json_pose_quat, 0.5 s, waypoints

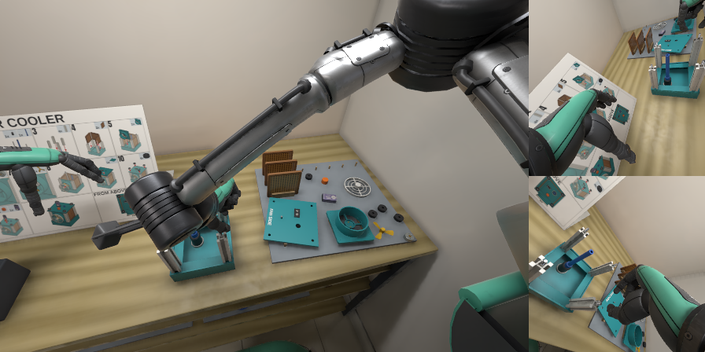R 364 -2 183, 1 -31 -95, 100 -3 2, 12, tips 15 28 124, 16 66 125, 6 44 74, -10 40 66, -22 39 60. L 501 323 192, -13 -11 -98, -64 77 0, 96, tips 15 12 123, 21 -106 124, 4 -106 125, -13 -107 122, -28 -104 102. Base. Head -14 41. Camera 108 -19 549, 69 -18 -70, -23 -97 2
{"right": {"position": [0.364, -0.002, 0.183], "rotation": [0.118, 0.711, 0.685, -0.108], "gripper": 0.012, "thumb": [0.015, 0.028, 0.124], "index": [0.016, 0.066, 0.125], "middle": [0.006, 0.044, 0.074], "ring": [-0.010, 0.040, 0.066], "little": [-0.022, 0.039, 0.060]}, "left": {"position": [0.501, 0.323, 0.192], "rotation": [0.082, 0.341, -0.936, 0.030], "gripper": 0.096, "thumb": [0.015, 0.012, 0.123], "index": [0.021, -0.106, 0.124], "middle": [0.004, -0.106, 0.125], "ring": [-0.013, -0.107, 0.122], "little": [-0.028, -0.104, 0.102]}, "base": [0.000, 0.000, 0.000], "head": [-0.237, 0.719]}

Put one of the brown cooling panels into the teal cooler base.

{"right": {"position": [0.501, -0.101, 0.173], "rotation": [0.060, 0.725, 0.683, -0.057], "gripper": 0.006, "thumb": [0.015, 0.030, 0.124], "index": [0.016, 0.061, 0.125], "little": [-0.021, 0.039, 0.059]}, "left": {"position": [0.501, 0.322, 0.192], "rotation": [0.083, 0.341, -0.936, 0.029]}, "head": [-0.235, 0.719]}
